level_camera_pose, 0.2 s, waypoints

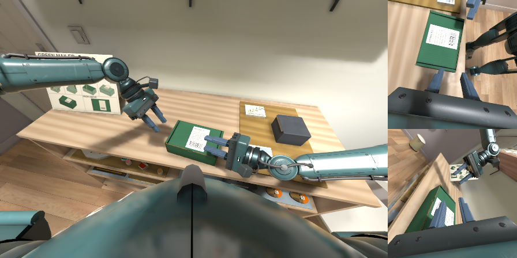R 48 360 244, -86 18 48, 0 -93 36, 30. L -127 353 324, 46 87 -18, -34 -1 -94, 40. Base. Head -1 49. Camera 513, 0 76 65, 100 0 0
R512590311414518548500407536030 L468588331546587482466499406040 B500500500 E500500

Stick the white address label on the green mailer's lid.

done
